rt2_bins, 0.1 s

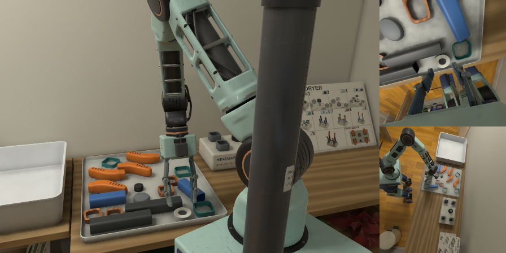R 377 -29 77, -25 8 -96, -31 -95 0, 58. Base. Camera -317 415 608, 77 -52 -35, -56 -83 1

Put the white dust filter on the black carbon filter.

0 128 127 124 128 128 128 148 128 128 128
